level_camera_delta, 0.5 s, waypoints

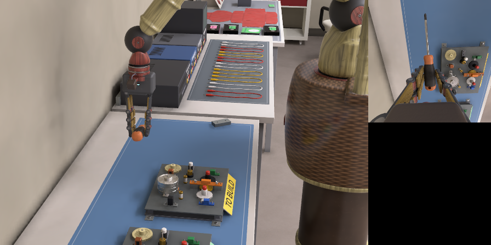R -137 677 1477, -2 100 -7, 99 1 -14, 32. Base. Camera 847, 0 41 91, 100 0 0

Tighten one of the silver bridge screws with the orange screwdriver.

R546417430440500507488
